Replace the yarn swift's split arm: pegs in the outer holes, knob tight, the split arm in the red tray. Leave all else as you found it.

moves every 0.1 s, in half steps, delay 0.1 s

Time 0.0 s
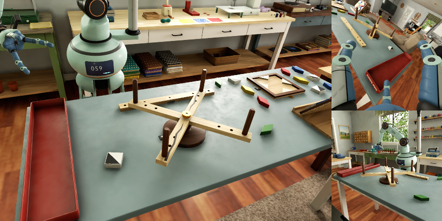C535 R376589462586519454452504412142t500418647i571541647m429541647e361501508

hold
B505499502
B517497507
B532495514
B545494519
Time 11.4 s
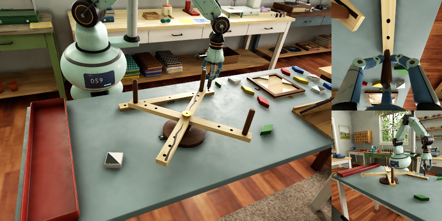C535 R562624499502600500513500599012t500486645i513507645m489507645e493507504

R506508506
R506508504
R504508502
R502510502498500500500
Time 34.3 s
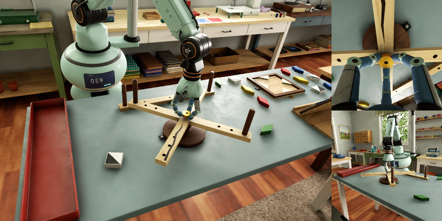C535 R527624423500600500443500582028t500477646i519510645m481510645e474509468

Rt500499500i501500500m499500500
R498498500500508500500t500497500i502501500m497501500
R498498500500544500500i502501500
R500500500500582500500
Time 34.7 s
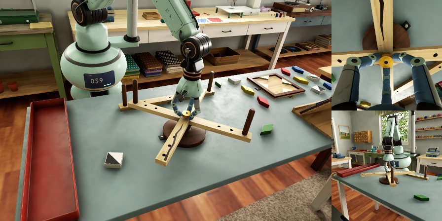C535 R527624423500600500446500584032t500475646i520511645m479511645e474508468

R500500500500600500500
R500500500500602500500
R500500500500602500500
R500500500500604500500
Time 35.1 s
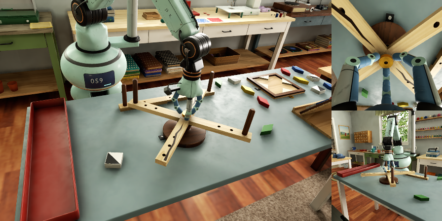C535 R527624423501600500521500598035t500473646i521512645m478512645e473508468

R500500500500604500500
R500500500500604500500
R500500500500602500500
R500500500500604500500m501499500
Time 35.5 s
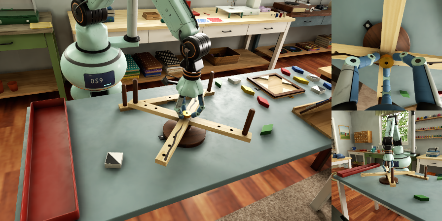C535 R527624423501600500584499555035t500473646i521512645m477512645e473508468

R500500500500602500500
R500500500500602500500m502499499
R500500500500604500500
R500500500500604500500
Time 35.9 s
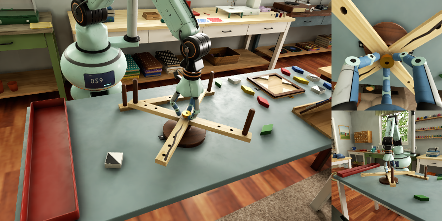C535 R527624423500600500598500481035t500473646i521512645m478512645e473508468

R500500500500602500500
R500500500500602500500
R500500500500604500500
R500500500500604500500m500499500
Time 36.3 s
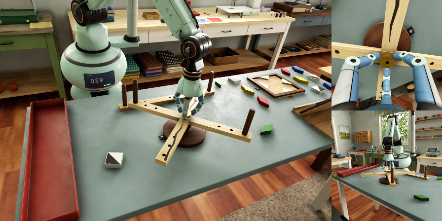C535 R527624423500600500564500424035t500473646i522512645m479512645e474508468

R500500500500602500500
R500500500500602500500
R500500500498602500500i498500499m500501500
R500500500498602500500
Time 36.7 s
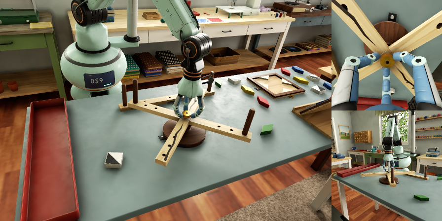C535 R527624423500600500483500402035t500473646i522512645m478511645e474509468

R500500500500602500500
R498500500500604500500
R498500500500604500500
R500500500498596500500t500504501i502503502m502499502
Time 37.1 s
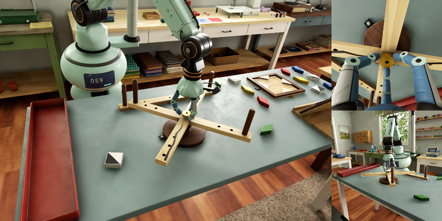C535 R527624423499600500419500442035t500473646i522512645m479512645e474509468

R500498500498562500500i503502502m506497502
R500498502500526500500t500504500m502499501
Rt500499499m504498500
R500500498500494500500t500506498i495497499m504497498
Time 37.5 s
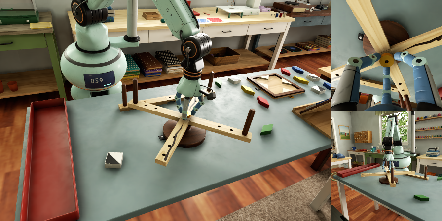C535 R527624423500600500403500477033t500476647i524514647m481511647e474508468

R500500498500456500500t500510496i489494496m510494495
R500500500500416500500t500510497i490495496m509495495
R500500500500398500500t500510496i492495496m511495494
R500498500500398500500t500510496i490493496m513494494
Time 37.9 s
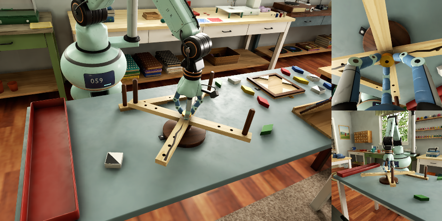C535 R527624423499600500415500447029t500477646i521513646m482509646e474508468

R500498500502396500500t500511496i489492495m514493493
R500498500502398500500t500512495i487491494m516492492
R500498500500396500500t500512495i486490493
R502498500500396500500
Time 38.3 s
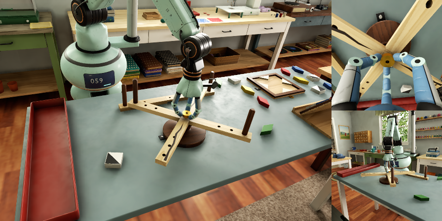C535 R526624423499600500476500403028t500478646i521513646m482510646e474508468

R502498500500396500500
R502500502502398500500
R502500502502396500500
R502498502500396500500
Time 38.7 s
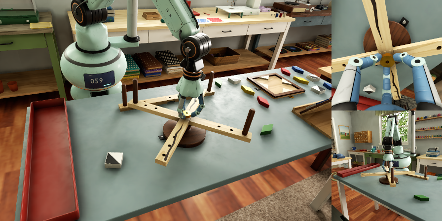C535 R527624422500600500551500414028t500479646i520513646m482510646e474508468

R500498504500396500500
R500500504500396502500i487489493m517493491
R500500504500396502500
R500500504502396500500
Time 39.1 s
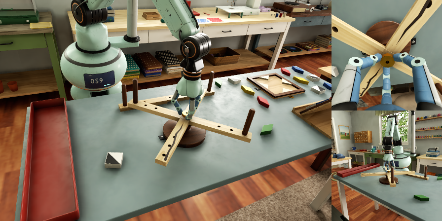C535 R527624422500600499599500484028t500479646i520513646m482510646e474508468

R500500506502396500500
R498500506500398502500
R498500506500396502500
R498500506502396502500
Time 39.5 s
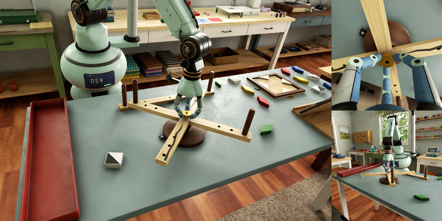C535 R527624422501600499587500550028t500479646i520513645m482510646e473508468

R496500504502396502500
R496500504502396500500i489489494
R496500504500398500500
R494500504500396502500
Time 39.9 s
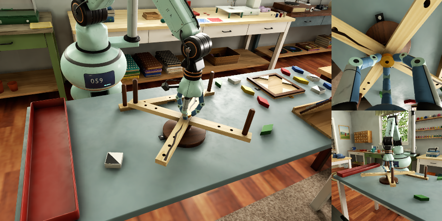C535 R527624422501600500526500596028t500478646i520513645m482510646e474508468

R494500502500396502500
R494500502502404502500m518494492
R494500502502440500500
R496500500500478500500
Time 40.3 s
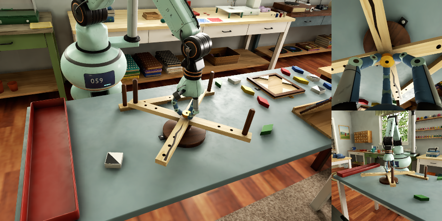C535 R527624423500600500453500588028t500478646i520512645m482510646e474508468

hold
hold
R500500500500500500500
hold
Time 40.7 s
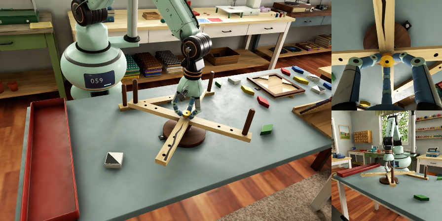C535 R527624423501600500444500583028t500478646i521512646m483510646e474508468

hold
Ri486491493m515493492
R500500500500500500500
hold
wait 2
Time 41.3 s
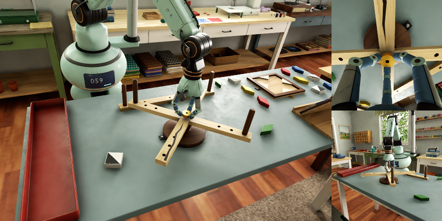C535 R528624423501600500444501583028t500478646i522512646m484511646e474508468

R496500500500504500500t500509496i489494495m510495495
R494500498502506502500t500503499i497498499m503498499
R494500498502504502500t500499500i501501500m499501500
R494500500500510500500t500497500i503502500m498502500
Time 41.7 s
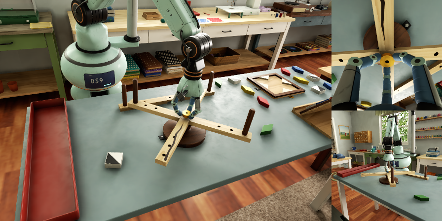C535 R527624423500600500446500584030t500477647i521512646m482511646e474508468

R496500500500544500500t500496499i504502500m498502499
R498500500500582500500i502501500
R500500500500598500500t500499500i500499500
R500500500500602500500i499499500
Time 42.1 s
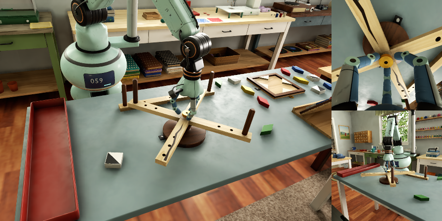C535 R527623423500600500493500600037t500473646i524513646m480513646e473508468

R500500500500604500500
R500500500498602500500
R500500500498602500500m500499500
R500500500500602500500
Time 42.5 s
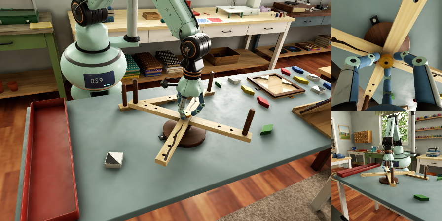C535 R527623423500600499558500581037t500473646i524513646m479514646e473508468

R500500500500602500500
R500500500500604500500
R500500500500602500500
R500500500500602500500m501499500
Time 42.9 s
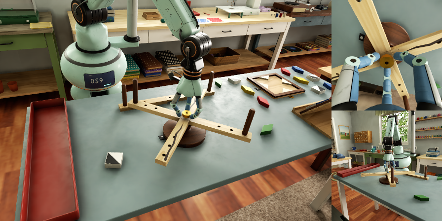C535 R527623423500600499600500509037t500473646i524513646m479514646e474508468

R500500500500604500500
R500500500500602500500
R500500500500602498500
R500500500500602498500
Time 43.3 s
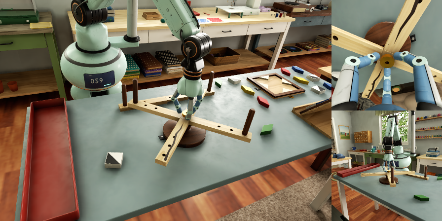C535 R527624423500600500577500436036t500473646i524513646m479513646e474508468

R500500500500602500500
R500500500500602500500
R500500500498602500500
R498500500500602500500
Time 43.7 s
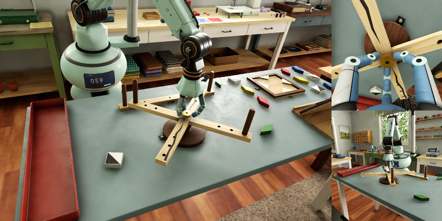C535 R527623423500600500521500402036t500473646i524513646m479513646e474508468

R500500500500604500500
R500500500500604500500t500499500i500501500m497501500
R500500500500602500500
R500500500500602500500i501501501m497501501
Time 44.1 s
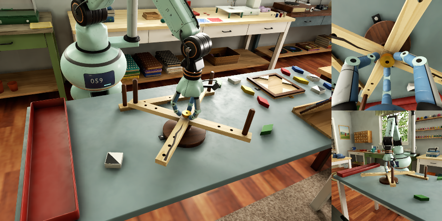C535 R527624423500600500446500416037t500473646i524513646m478513646e474508468

R500500500498602500500t500499500m498501501
R500500500498596500500t500505500i496498500m504497500
R500500500500562500500t500510500i491495500m504497500
R500498500500526500500t500505500i496498500m504497500
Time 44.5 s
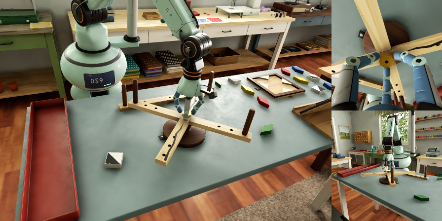C535 R527623423500600500403500474032t500476647i521512646m479512646e474508468

Rt500499500i501500500m504498500
R500500500500492500500m504498500
R500500500500456500500t500505498i494497498m503498498
R500500500500418500500t500510497i488494496m508496496
